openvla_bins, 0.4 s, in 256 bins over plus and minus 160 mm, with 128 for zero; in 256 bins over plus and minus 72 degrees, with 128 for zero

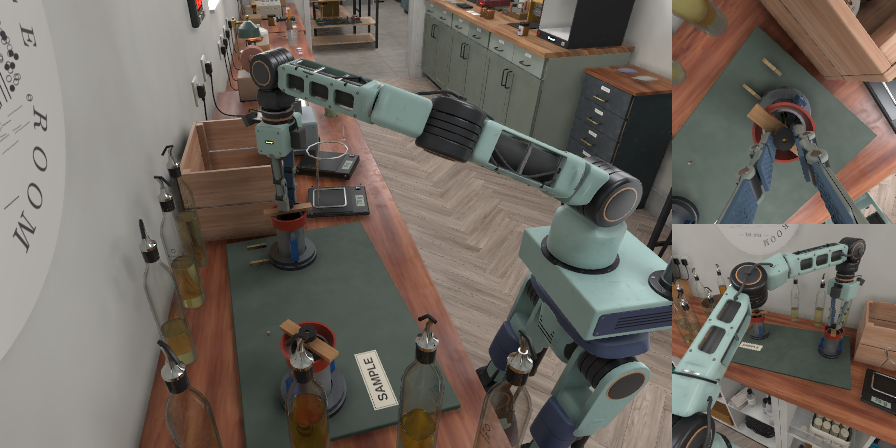R -109 -58 1026, 3 83 55, 34 -53 78, 26. Base. Camera 691, -3 -83 -56

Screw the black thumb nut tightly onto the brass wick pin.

128 127 128 128 128 128 70 128 128 128
